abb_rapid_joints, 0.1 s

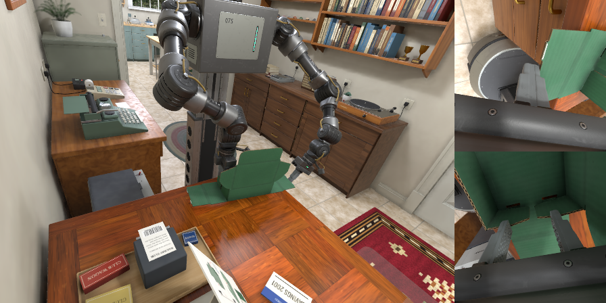R joints 66 20 -113 100 -62 -27 85, 387 -150 78, 1 0 -100, 99 -13 1, 55. L joints 45 35 -88 68 -44 8 105, 438 213 1, -7 -52 -85, -12 -84 53, 0. Torso joints 897. Base. Camera 1027 -567 668, -72 47 -52, 48 87 13
T_ROB_R: MoveAbsJ [66.5,20.1,-113.3,100.1,-62.1,-27.3,85.4], vmax, fine, tool0;
T_ROB_R: g_MoveTo 54.9;
T_ROB_L: MoveAbsJ [45.0,35.2,-87.8,68.0,-43.5,7.8,104.7], vmax, fine, tool0;
T_ROB_L: g_MoveTo 0.0;
Set_torso [896.5];
Set_base [0.0,0.0,0.0];

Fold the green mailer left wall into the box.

T_ROB_R: MoveAbsJ [66.0,20.1,-113.5,98.4,-61.2,-26.6,83.8], vmax, fine, tool0;
T_ROB_R: g_MoveTo 56.1;
T_ROB_L: MoveAbsJ [45.8,36.6,-86.9,71.3,-44.9,6.5,106.3], vmax, fine, tool0;
